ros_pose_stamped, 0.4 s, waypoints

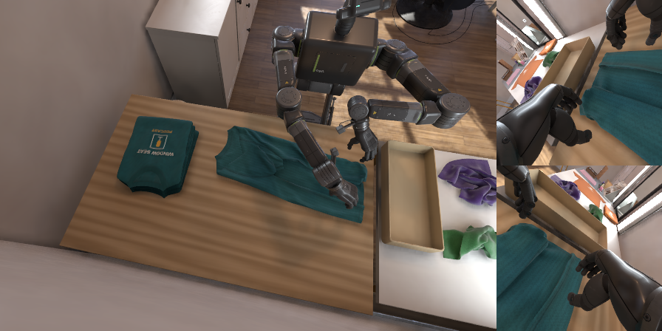R 622 105 101, 1 0 -100, 10 99 0, 46, tips 15 16 124, 21 78 126, 4 77 126, -13 78 122, -27 80 109. L 420 165 99, 1 0 -100, -64 -76 0, 56, tips 15 -11 125, 21 -82 126, 4 -82 126, -12 -83 122, -27 -84 109. Base. Camera 977 -184 1070, -39 -9 -92, -19 98 -1
right_pose: {position: {x: 0.6216, y: 0.1045, z: 0.1012}, orientation: {x: 0.052, y: 0.999, z: 0.000, w: 0.004}}
right_gripper: {position: 0.0459}
right_thumb: {thumb_x: 0.0151, thumb_y: 0.0163, thumb_z: 0.1243}
right_index: {index_x: 0.0212, index_y: 0.0775, index_z: 0.1255}
right_middle: {middle_x: 0.0037, middle_y: 0.0769, middle_z: 0.1255}
right_ring: {ring_x: -0.0126, ring_y: 0.0776, ring_z: 0.1218}
right_little: {little_x: -0.0274, little_y: 0.0799, little_z: 0.1090}
left_pose: {position: {x: 0.4202, y: 0.1646, z: 0.0991}, orientation: {x: 0.939, y: -0.343, z: 0.004, w: 0.001}}
left_gripper: {position: 0.0559}
left_thumb: {thumb_x: 0.0149, thumb_y: -0.0110, thumb_z: 0.1246}
left_index: {index_x: 0.0210, index_y: -0.0820, index_z: 0.1255}
left_middle: {middle_x: 0.0040, middle_y: -0.0819, middle_z: 0.1256}
left_ring: {ring_x: -0.0123, ring_y: -0.0827, ring_z: 0.1219}
left_little: {little_x: -0.0271, little_y: -0.0844, little_z: 0.1092}
base: {forward: 0.0000, left: 0.0000, turn_left: 0.000}

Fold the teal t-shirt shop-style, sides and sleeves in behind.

right_pose: {position: {x: 0.6283, y: 0.1035, z: 0.0966}, orientation: {x: 0.052, y: 0.999, z: 0.000, w: 0.000}}
right_gripper: {position: 0.0458}
right_thumb: {thumb_x: 0.0152, thumb_y: 0.0162, thumb_z: 0.1243}
right_index: {index_x: 0.0212, index_y: 0.0776, index_z: 0.1255}
right_middle: {middle_x: 0.0037, middle_y: 0.0770, middle_z: 0.1255}
right_ring: {ring_x: -0.0126, ring_y: 0.0777, ring_z: 0.1217}
right_little: {little_x: -0.0273, little_y: 0.0795, little_z: 0.1090}
left_pose: {position: {x: 0.4264, y: 0.1632, z: 0.0961}, orientation: {x: 0.939, y: -0.343, z: 0.000, w: 0.001}}
left_gripper: {position: 0.0558}
left_index: {index_x: 0.0210, index_y: -0.0819, index_z: 0.1255}
left_ring: {ring_x: -0.0122, ring_y: -0.0822, ring_z: 0.1219}
left_little: {little_x: -0.0271, little_y: -0.0839, little_z: 0.1092}
base: {forward: 0.0678, left: -0.0148, turn_left: 0.171}
